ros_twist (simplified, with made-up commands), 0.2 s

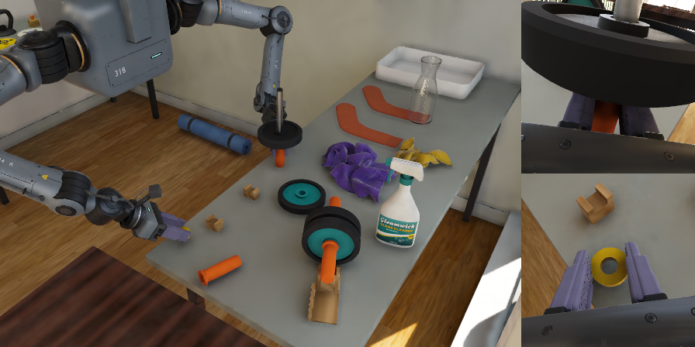R 423 -233 35, 39 66 -64, 86 -50 0, 37. L 449 169 60, 64 -77 0, -77 -64 0, 27. Base. Camera 1099 -796 826, -49 64 -59, 81 59 -3

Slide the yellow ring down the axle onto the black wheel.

right_twist: {linear: {x: 0.005, y: 0.090, z: 0.143}, angular: {x: 0.00, y: 0.00, z: 0.09}}
right_gripper: {position: 0.027}
left_twist: {linear: {x: 0.000, y: 0.000, z: 0.000}, angular: {x: 0.00, y: 0.00, z: 0.00}}
left_gripper: {position: 0.001}
cmd_vel: {linear: {x: 0.000, y: 0.000}, angular: {z: 0.00}}
